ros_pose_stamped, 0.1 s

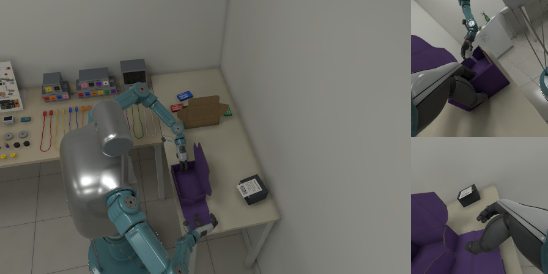R 421 -220 862, 29 86 -41, 92 -37 -13, 63, tips 15 7 124, 21 82 125, 4 88 125. L 426 104 828, -1 -23 -97, 3 97 -23, 4, tips 15 -36 124, 24 -55 123, 5 -57 123. Base. Camera 60 -867 2387, 28 56 -78, 92 -38 6
right_pose: {position: {x: 0.4208, y: -0.2200, z: 0.8624}, orientation: {x: -0.715, y: -0.442, z: -0.416, w: 0.346}}
right_gripper: {position: 0.0627}
right_thumb: {thumb_x: 0.0152, thumb_y: 0.0074, thumb_z: 0.1240}
right_index: {index_x: 0.0207, index_y: 0.0822, index_z: 0.1252}
right_middle: {middle_x: 0.0043, middle_y: 0.0878, middle_z: 0.1251}
left_pose: {position: {x: 0.4263, y: 0.1041, z: 0.8284}, orientation: {x: -0.015, y: -0.993, z: 0.116, w: 0.003}}
left_gripper: {position: 0.0043}
left_thumb: {thumb_x: 0.0154, thumb_y: -0.0364, thumb_z: 0.1238}
left_index: {index_x: 0.0239, index_y: -0.0546, index_z: 0.1234}
left_middle: {middle_x: 0.0054, middle_y: -0.0567, middle_z: 0.1229}
base: {forward: 0.0000, left: 0.0000, turn_left: 0.000}

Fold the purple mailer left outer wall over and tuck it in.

right_pose: {position: {x: 0.4207, y: -0.2531, z: 0.8572}, orientation: {x: -0.739, y: -0.402, z: -0.471, w: 0.265}}
right_gripper: {position: 0.0502}
right_thumb: {thumb_x: 0.0151, thumb_y: 0.0144, thumb_z: 0.1240}
right_index: {index_x: 0.0207, index_y: 0.0779, index_z: 0.1252}
right_middle: {middle_x: 0.0043, middle_y: 0.0794, middle_z: 0.1251}
left_pose: {position: {x: 0.4258, y: 0.1044, z: 0.8262}, orientation: {x: -0.016, y: -0.993, z: 0.116, w: 0.004}}
left_gripper: {position: 0.0002}
left_thumb: {thumb_x: 0.0174, thumb_y: -0.0576, thumb_z: 0.1158}
left_index: {index_x: 0.0201, index_y: -0.0397, index_z: 0.1160}
left_middle: {middle_x: 0.0049, middle_y: -0.0492, middle_z: 0.1190}
base: {forward: 0.0000, left: -0.0001, turn_left: 0.000}
